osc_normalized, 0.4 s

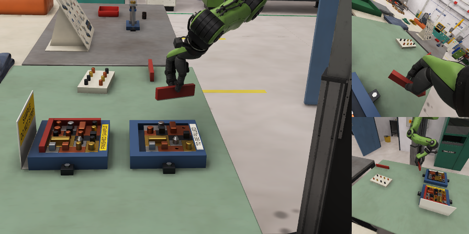R 332 -475 104, 0 -5 -100, -59 -81 4, 8, tips 16 35 124, 23 58 125, 6 58 125, -10 43 56. Base. Camera 1512 48 558, -84 -37 -39, -42 91 4

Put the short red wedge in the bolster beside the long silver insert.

[-0.002, 0.003, 0.009, 0.002, -0.006, 0.018, 1.00, 0.000, 0.000, 0.000, 0.000, 0.000, 0.000, 0.000, 0.000, 0.000, 0.000, 0.000, 0.000, 0.000, 0.000, 0.000]
